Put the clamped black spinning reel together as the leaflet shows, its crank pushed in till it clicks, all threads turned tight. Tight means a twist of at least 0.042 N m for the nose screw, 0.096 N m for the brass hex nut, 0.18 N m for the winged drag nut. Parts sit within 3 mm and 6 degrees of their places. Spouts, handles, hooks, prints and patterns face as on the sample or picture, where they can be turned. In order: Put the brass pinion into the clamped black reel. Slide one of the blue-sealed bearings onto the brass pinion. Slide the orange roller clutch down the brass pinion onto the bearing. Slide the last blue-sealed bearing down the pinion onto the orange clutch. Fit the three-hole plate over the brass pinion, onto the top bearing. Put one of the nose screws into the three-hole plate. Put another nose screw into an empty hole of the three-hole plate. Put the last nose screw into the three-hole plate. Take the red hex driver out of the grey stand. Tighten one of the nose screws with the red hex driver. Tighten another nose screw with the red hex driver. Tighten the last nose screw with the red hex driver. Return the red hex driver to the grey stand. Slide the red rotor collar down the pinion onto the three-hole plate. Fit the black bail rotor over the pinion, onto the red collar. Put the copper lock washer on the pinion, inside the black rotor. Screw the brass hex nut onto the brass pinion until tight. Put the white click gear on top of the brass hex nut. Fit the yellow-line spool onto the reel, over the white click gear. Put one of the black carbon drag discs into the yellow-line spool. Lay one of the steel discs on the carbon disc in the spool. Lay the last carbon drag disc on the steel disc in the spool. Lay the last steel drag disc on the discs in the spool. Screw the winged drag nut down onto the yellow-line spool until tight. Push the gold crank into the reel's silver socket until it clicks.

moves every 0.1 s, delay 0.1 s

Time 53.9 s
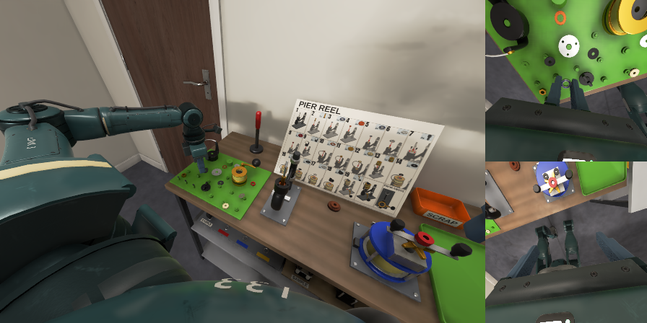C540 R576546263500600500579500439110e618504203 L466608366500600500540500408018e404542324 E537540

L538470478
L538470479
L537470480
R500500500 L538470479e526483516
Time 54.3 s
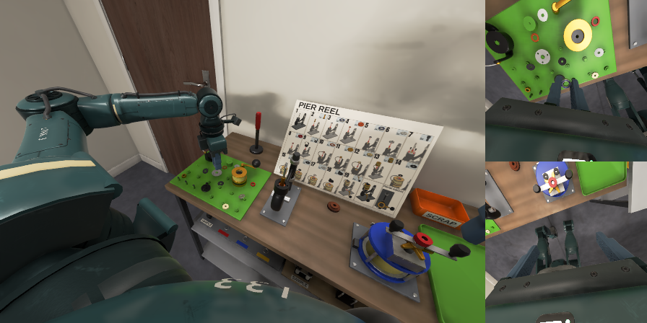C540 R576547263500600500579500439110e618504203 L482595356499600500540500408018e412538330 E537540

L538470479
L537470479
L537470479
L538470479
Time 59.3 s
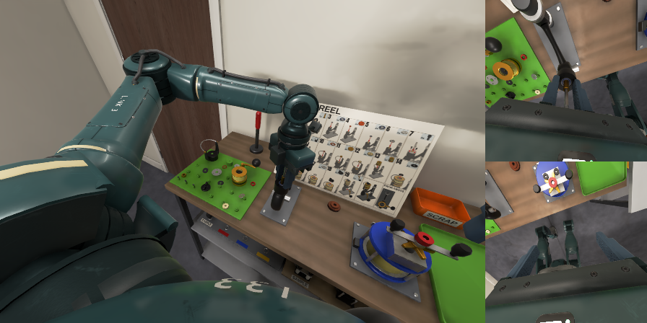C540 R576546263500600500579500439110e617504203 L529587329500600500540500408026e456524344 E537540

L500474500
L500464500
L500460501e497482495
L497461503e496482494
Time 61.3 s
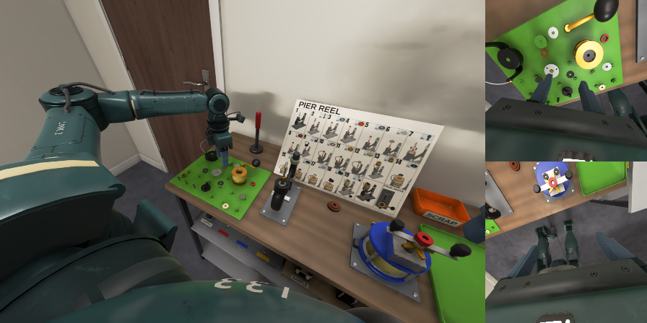C540 R576546263500600500579500439110e618504203 L482601369500600499540499408052e416538334 E537540

L489520509
L496511504
hold
L500500500
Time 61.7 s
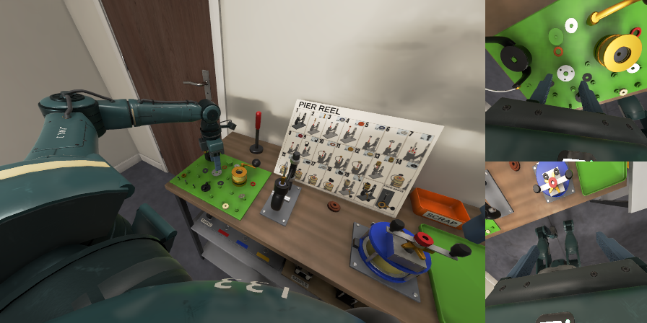C540 R576546263500600500579500439110e618504203 L476610374500600499539499408052e415540333 E537540

hold
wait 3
L500509500500499500500
L500518500
L500520500
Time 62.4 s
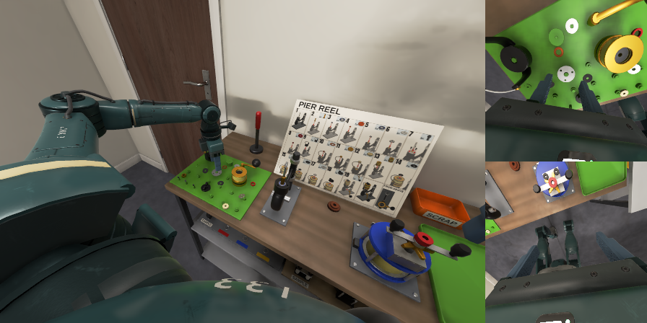C540 R576546263500600500579500439110e618504203 L476612375500600500540500408052e415540333 E537540

Re500500499 L500518500e505500503
L500514500
L501509500
hold
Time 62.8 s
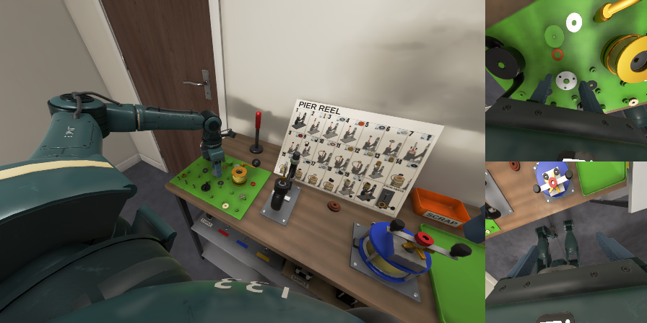C540 R576546263500600500579500439110e617504202 L476619374500600500540500409052e417541334 E537540

hold
hold
L500500500500500501460
L500500500500500501460
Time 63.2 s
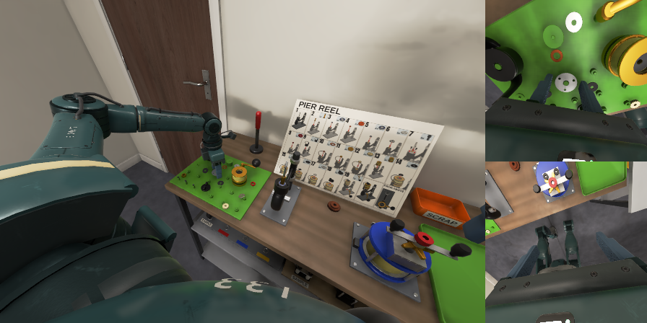C540 R576546263500600500579500439110e617504203 L476621374500600500540500409052e417541334 E537540

L500500500500500500460
L500500500500500500460
hold
hold
hold
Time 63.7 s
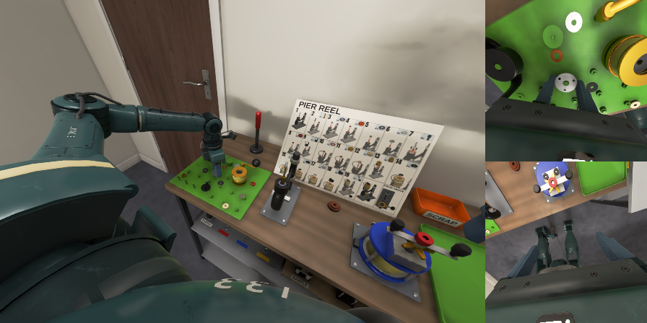C540 R576546263500600500579500439110e617504203 L476621374499600500540500409039e418541334 E537540

hold
L501488499
L503475497
L512467490
L521465482
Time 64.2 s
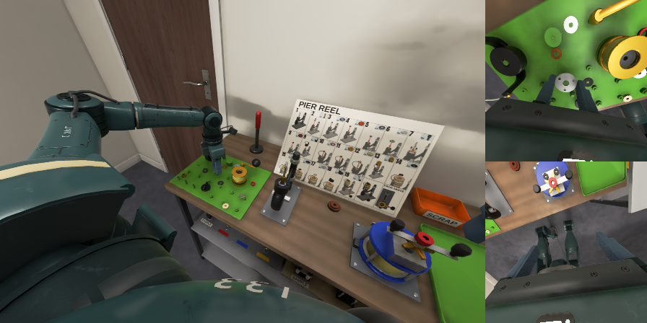C540 R576546263500600500579500439110e617504203 L477613373499600500540500409039e416540334 E537540

L526464479500500500500
L527465478
L526466478
L526466478e513484506
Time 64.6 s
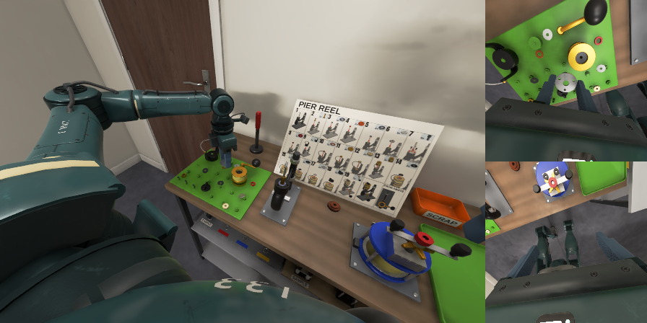C540 R576546263500600500579500439110e617504203 L488598364499600500540501409039e419537335 E537540

L526465478e517483507
L527465478
L527466478
L526466479
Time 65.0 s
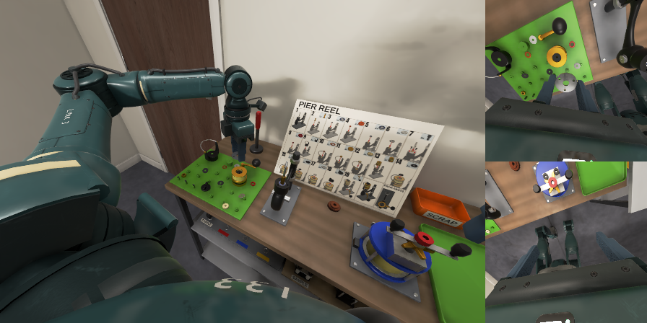C540 R576546263500600500579500439110e617504203 L500582354499600500541501409039e426530338 E537540

L527465478
L528467477
L530473475e529479503
L533481472e532479502
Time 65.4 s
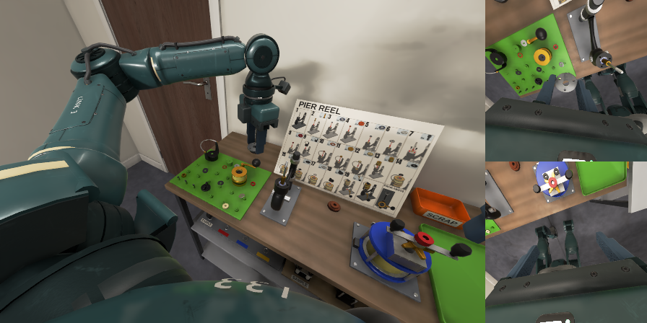C540 R576546263500600500579500439110e617504203 L512567344499600500541501409039e436523340 E537540

L536490470
L535497472
L526505479
L515510488
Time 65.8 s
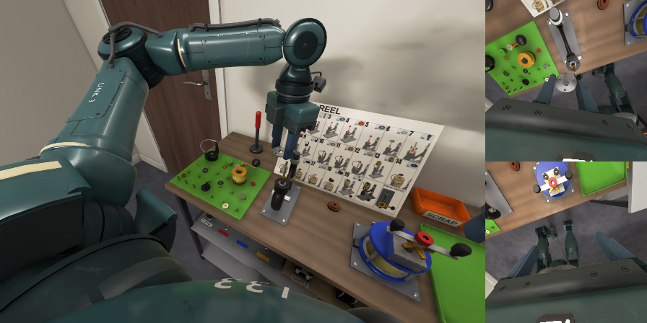C540 R576546263500600500579500439110e617504203 L527564331499600500541501409039e451515341 E537540

L506508495
L501503499
hold
hold
hold
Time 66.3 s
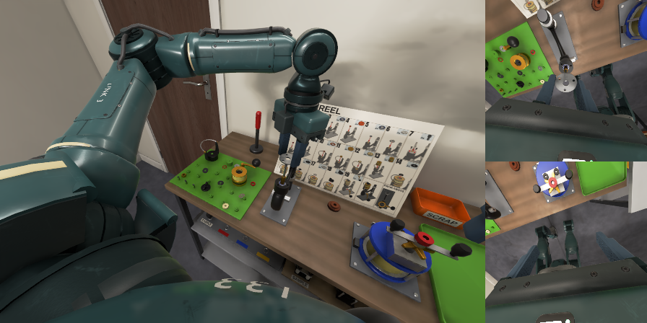C540 R576546263500600500579500439110e617504203 L529566329499600500540500409039e456516342 E537540

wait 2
L500507500
L500514500
L500521500
L500525500e499509503
